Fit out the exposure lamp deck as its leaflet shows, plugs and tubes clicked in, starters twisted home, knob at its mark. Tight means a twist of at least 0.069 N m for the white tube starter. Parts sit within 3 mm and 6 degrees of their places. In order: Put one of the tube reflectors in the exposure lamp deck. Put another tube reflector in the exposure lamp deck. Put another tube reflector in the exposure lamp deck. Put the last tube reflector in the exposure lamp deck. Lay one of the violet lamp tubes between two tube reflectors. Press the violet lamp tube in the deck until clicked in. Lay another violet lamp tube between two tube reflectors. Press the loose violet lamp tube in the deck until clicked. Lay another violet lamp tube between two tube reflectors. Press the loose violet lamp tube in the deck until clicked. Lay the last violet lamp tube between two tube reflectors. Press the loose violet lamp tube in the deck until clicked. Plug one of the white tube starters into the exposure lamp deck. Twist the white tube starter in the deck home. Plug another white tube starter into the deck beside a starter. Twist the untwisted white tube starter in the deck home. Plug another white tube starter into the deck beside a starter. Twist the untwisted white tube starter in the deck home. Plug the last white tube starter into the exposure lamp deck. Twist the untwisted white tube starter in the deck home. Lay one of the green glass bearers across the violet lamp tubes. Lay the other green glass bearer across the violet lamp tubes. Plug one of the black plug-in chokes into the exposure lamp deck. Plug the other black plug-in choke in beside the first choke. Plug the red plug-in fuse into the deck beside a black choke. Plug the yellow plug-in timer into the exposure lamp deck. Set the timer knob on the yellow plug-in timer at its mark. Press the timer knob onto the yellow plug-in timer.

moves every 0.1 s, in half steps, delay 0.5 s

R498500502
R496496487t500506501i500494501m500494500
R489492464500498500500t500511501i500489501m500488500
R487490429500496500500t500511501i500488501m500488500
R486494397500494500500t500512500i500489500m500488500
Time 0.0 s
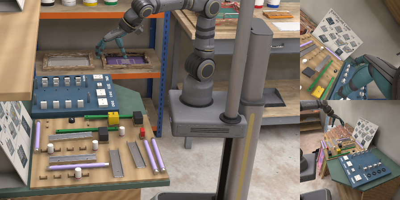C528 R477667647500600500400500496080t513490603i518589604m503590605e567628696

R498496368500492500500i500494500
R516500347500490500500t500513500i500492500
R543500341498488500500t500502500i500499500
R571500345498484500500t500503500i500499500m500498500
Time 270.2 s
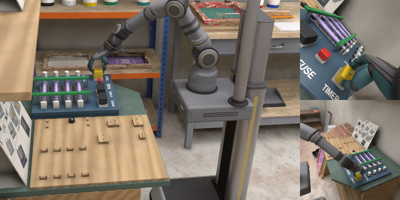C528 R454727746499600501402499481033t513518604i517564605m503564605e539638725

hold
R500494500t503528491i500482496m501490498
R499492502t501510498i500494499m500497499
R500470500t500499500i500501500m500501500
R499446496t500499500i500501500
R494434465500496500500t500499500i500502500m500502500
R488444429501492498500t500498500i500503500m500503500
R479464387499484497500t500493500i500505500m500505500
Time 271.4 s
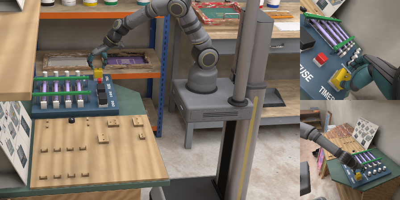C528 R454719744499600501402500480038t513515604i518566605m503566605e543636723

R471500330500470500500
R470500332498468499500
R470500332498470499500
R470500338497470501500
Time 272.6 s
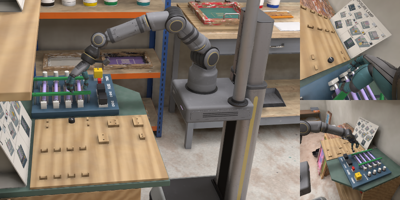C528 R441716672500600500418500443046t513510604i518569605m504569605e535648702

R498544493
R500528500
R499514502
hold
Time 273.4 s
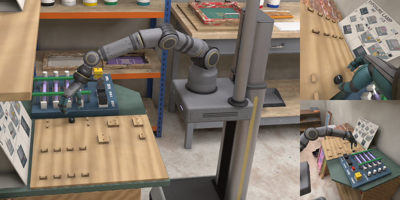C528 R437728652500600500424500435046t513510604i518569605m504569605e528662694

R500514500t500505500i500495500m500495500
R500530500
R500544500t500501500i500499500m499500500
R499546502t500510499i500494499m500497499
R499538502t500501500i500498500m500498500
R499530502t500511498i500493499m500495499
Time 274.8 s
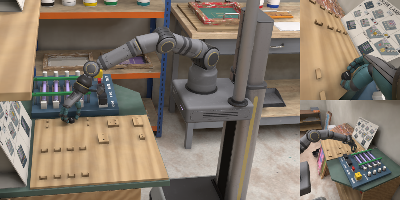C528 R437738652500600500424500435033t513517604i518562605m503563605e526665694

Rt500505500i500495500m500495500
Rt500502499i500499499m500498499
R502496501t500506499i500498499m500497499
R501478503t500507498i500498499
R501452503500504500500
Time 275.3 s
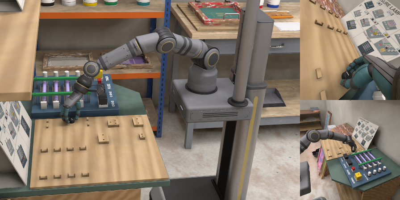C528 R437739652500600500424500435023t513521605i518558605m503557606e525666694

R501420511500508500500i500497500m500497499
R503396524500516500500t500506499m500496499
R509386557500530500500i500496499
R517390593500546500500t500507499
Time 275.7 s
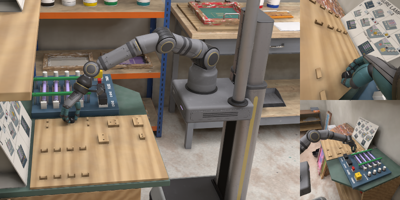C528 R437739652500600500424500435021t513522605i518556605m503556605e525666694

R522422626500562500500t500508498i500496499m500496499e572424505
R525454644500574500500t500510498i500495499m500495499e570440497
R525482648500582500500t500511497
R524492646500584500500m501495498
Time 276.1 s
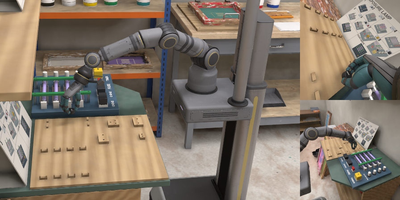C528 R438724655500600500419500441020t513523604i518556605m503556605e530658695

R523498641501586498500i499494498
R522498639501586498500
R523500637503586499500
R523500635502586501500
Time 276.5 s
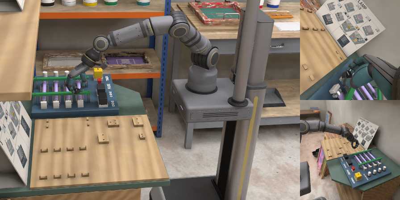C528 R441714673500600500405500469019t513523604i518556605m503555606e539649696

R523500635502586501500e497542455
R521500634502584501500
R520498632502578501500
R521498628502572501500
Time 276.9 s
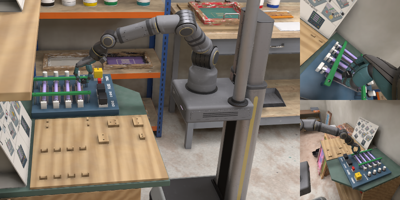C528 R445714698501600499402501521019t513523604i518555605m504555605e547647691

R521500622502564501500
R520500613502556501500
R517500601501546498500
R513500586501536498500
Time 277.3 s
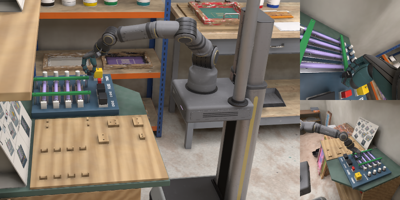C528 R448714717500600499419501559019t513523604i518555605m504555605e546651686

R510510562500524500500
R505518539500514500500
R502518520500508500500
hold
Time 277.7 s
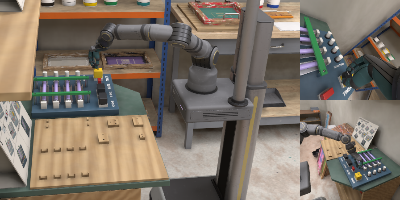C528 R452714736500600500445500583019t513523604i518555605m504555605e541656685

hold
hold
hold
hold
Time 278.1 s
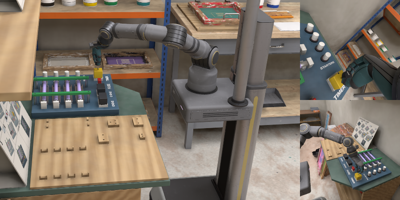C528 R453716746500600500457500590019t513523604i518555605m504555605e536659687

hold
R499512502501496496500
R499524502502492494500
R499530502502492494500
R499526502501494496500
R500518500
hold
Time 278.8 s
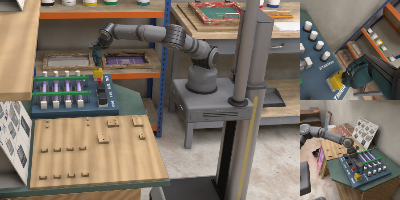C528 R453717746500600500457500590019t513523604i518555605m504555605e535659687

hold
hold
hold
hold
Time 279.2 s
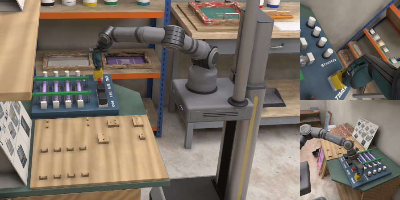C528 R453721746503600501454501589019t513523604i518555605m504555605e534660687

hold
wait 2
R500502500t500505499i500497500m500498500
Rt501500500i500499500m500499500
Rt500499500i500501500m500501500
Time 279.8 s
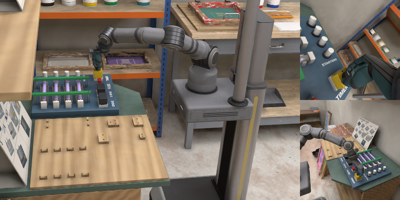C528 R453722746503600501454500589019t513523604i518555605m504555605e534660687

Rt500498500i500502500m500502500
R500496500t500498500i500502500m500502500
R499488502t500497500i500503500m500503500
R501478503499500504500t500495500i500505500m500505500e507496498
R503474503498500506500
R503474503498500506500i500502500
R501476503i500501500
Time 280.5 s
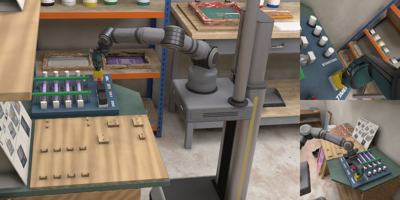C528 R453722746503600501454500589024t513521605i518558605m503558606e535661687

hold
hold
hold
hold
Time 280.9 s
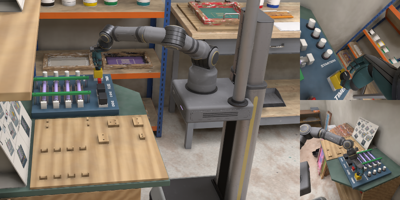C528 R454718746501600500454500589032t513517605i518562605m503562606e536659687

hold
R499512502
R498522499
R498528499
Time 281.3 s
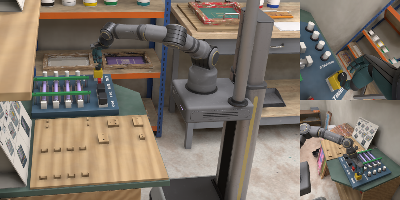C528 R454716746500600500454500589033t513516605i518562605m503563606e536659687

R498524499
R499516502
hold
hold
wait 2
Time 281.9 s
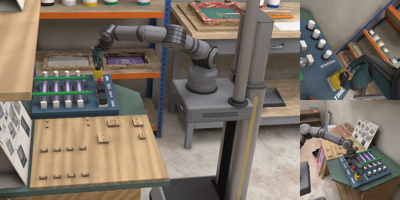C528 R453719746500600500454500589033t513516605i518562605m503563606e536660687

R500500500t500505500i500496500m500494499
R500502500
Rt500505500i500496500m500494500
R499502502t500505500i500496500m500495500
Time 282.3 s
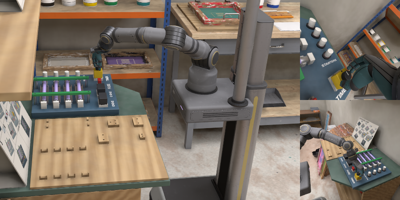C528 R453721746500600500454500589033t513516605i518562605m503563606e535660687

Ri500496500m500501500
Rt500499500i500496500m500501500
Rt500503499i500499500m500498499
R499500502500502500500t500508498i500497499m500495499
R500500500500508500500t500506498i500498499m500496499
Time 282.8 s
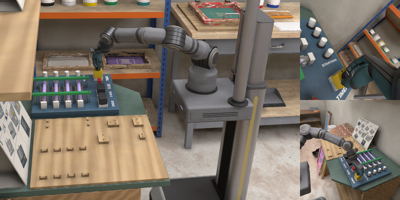C528 R453721746500600500454500589023t513521605i518558605m503557605e535660687

R500502500500514500500t500506498i500497499
Rt500506498
Rt500507499
R499500502t500506499
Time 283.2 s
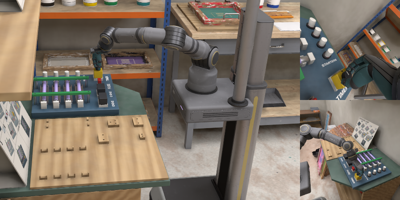C528 R453721746500600500454500589021t513522604i518556605m503556605e535660687

hold
hold
Rt500503500i500498500m500498500
R499502502t500501500i500500501m500499500
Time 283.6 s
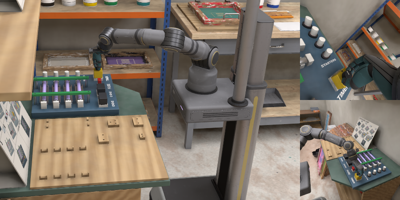C528 R453722746500600500459500591020t513523604i518556605m503556605e535662686

Rt500499500i500501500m500501500
R499500502t500499500i500502500m500502500
R500494500t500498500i500503500m500503500
R500486500t500497500i500503500m500503500
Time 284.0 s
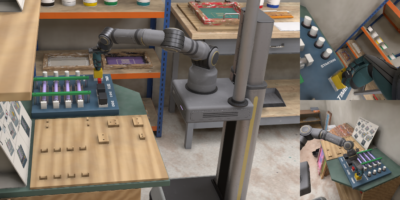C528 R453722746500600500460500591020t513523604i518556605m503556605e534662686

R502478501t500495500i500504500m500505500
R501474503
R501474503t500497500
R499478502
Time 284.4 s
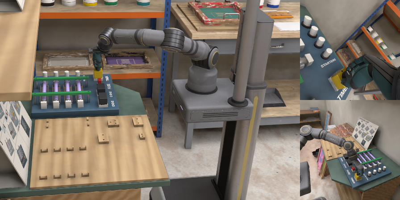C528 R453722746500600500460500591023t513522604i518558605m503557606e534662686

R499486502
hold
hold
hold
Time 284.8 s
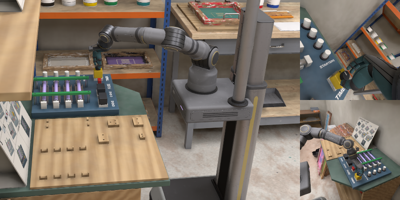C528 R454718746500600500460500591032t513517604i518562605m503562606e535661686

hold
R500502500t500506500i500495500m500494500
R500504500
Ri500494500m500494500
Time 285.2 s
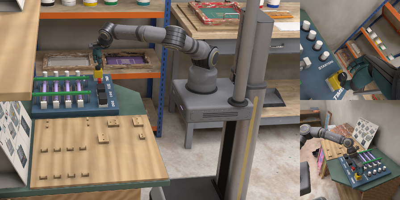C528 R454716746500600500460500591033t513517604i518562605m503563606e535660687

R499506502t500505500i500494500m500494500
Rt500504500i500494500m500494500
R499504502t500504500i500494500m500494500
Rt500504500i500494500m500494500
R500504500t500504500
Rt500505500
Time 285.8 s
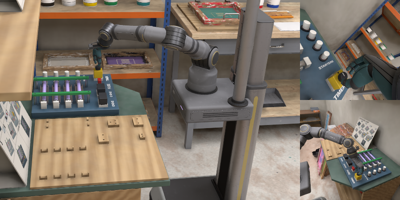C528 R454717746500600500460500591023t513522604i518557606m503557606e535660687

R499504502t500504499i499496499m500498499
R499506502t500502500i500499500m500500499
R499508502
R499514502i500502500m500501500
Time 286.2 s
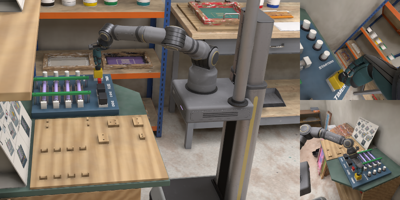C528 R454717746500600500460500591011t513526605i518550606m503550606e535660687

R500520500
R500526500
R500532500i500503501
R500532500t500501500
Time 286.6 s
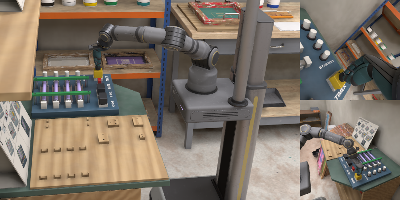C528 R454718746500600500460500591003t513531604i518546605m503547605e535661687

Rt500502500m500501502
R500522500i500504502
R500514500
R500504500t500502499i500505502m501501502
